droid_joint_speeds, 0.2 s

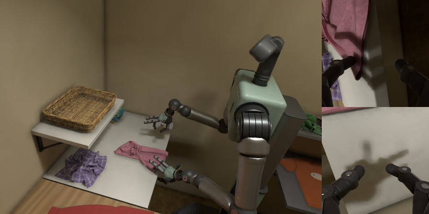R joints -3 4 -9 115 6 -92 3, 501 -200 913, 33 0 -94, 94 2 33, 31, tips 0 -25 145, 23 102 129, 0 23 147, -23 102 129. L joints -14 26 -49 99 24 -20 16, 421 65 787, 76 -30 -57, -53 21 -82, 59, tips 0 39 145, 23 -103 129, 0 -38 147, -23 -102 129. Torso joints 865. Base. Camera 309 959 1833, 14 -83 -53, -96 -25 13

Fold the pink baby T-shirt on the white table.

[0.00, 0.00, 0.00, 0.00, 0.00, 0.00, 0.00, 0.75, 0.000, 0.000, 0.000, 0.000, 0.000, 0.000, 0.000, 0.000, 0.000, 0.000, 0.000, 0.000, -0.06, -0.10, -0.05, -0.02, 0.18, 0.00, -0.14, 0.53, 0.000, 0.000, 0.000, 0.000, 0.000, 0.000, 0.000, 0.000, 0.000, 0.000, 0.000, 0.000, 0.000, 0.000, 0.000, 0.00]
